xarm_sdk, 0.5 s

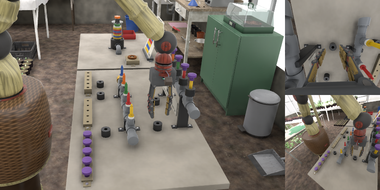R 646 -37 88, -1 0 -100, -98 -18 1, 52. Camera 505 -1079 697, 6 89 -46, 100 -5 4
arm.set_servo_cartesian([646.0, -37.1, 87.6, 179.4, 0.1, -79.8])
arm.set_gripper_position(335)

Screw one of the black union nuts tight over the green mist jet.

arm.set_servo_cartesian([645.5, -37.2, 61.4, 179.8, 0.2, -78.7])
